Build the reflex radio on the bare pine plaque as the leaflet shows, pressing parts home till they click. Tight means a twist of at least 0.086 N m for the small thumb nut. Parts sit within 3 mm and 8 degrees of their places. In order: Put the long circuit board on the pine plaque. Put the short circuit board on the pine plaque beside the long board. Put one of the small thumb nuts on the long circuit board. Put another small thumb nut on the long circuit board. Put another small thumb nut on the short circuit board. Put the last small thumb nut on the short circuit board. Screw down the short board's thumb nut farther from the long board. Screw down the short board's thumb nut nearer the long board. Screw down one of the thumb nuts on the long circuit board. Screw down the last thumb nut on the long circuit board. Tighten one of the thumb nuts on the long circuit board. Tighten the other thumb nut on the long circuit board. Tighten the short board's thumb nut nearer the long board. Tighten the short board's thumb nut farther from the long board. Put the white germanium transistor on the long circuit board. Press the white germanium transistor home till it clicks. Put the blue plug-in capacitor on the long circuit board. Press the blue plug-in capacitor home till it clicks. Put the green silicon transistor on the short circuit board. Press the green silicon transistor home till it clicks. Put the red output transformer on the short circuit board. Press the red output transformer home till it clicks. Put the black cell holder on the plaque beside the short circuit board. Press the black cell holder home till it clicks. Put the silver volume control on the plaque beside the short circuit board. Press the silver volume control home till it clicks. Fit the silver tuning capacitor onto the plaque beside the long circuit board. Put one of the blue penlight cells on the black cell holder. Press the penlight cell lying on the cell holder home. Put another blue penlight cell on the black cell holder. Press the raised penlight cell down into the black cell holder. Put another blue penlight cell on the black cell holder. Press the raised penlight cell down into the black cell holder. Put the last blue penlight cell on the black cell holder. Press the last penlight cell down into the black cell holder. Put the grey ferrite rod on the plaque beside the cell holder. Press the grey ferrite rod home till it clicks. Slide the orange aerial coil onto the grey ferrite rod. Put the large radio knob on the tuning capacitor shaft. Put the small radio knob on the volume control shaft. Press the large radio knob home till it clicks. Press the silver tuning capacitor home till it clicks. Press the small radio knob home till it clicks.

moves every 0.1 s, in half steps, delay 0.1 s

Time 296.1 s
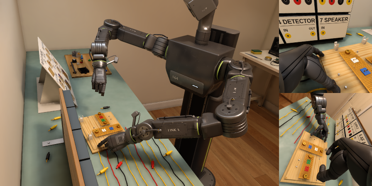C530 R471637477500600501517501402017t513518590i514560592m505536563r492534555l482533550e470585575 L484668435470577557588500547061t513511603i513411604m505464562r491467556l482467551e586608403

R597604421498454501500t501505499i502491497m500500499r500500499l500500499
R589602436497460499500t500499500i500498500m500500499r500500501l500499500
R572596451497468499500t500502500i500498500r500500501
R551584468497478499500t501513495i502489495m500500499r500500499l500500499e491528433
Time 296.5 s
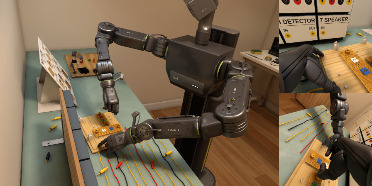C530 R486655464499600501542501409013t514520590i515555591m505536562r492534556l482532550e464587553 L484668435470577557588500547061t513511603i513411603m505464562r491467556l482467551e586608403

R530572483t500501500i500501500m500500501r500500499l501500500
R514558493t500499500 Lt498497501i500501500
R505544497t500494502r500500501l500500501
R504532500 Li500502500
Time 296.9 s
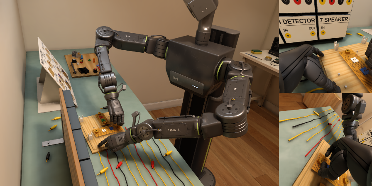C530 R490665462500600501547501412010t514523590i515555591m505536563r492534555l482533550e463591547 L484668435470577557588499547061t513511603i513411603m505464562r491467556l482467551e586608403

R503518501 Lt497497501
Li500504501
Li500505502
Li500507502
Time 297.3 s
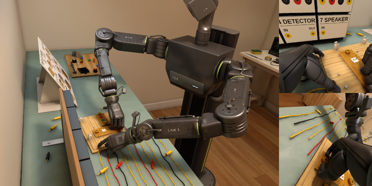C530 R490667462500600500547500412011t514522590i515556591m505536563r492534556l482533550e463592547 L484668435470577557588500547061t513511603i513411603m505464562r491467556l482467551e586608403

Li499508503
Li499509502
Li499509502
hold
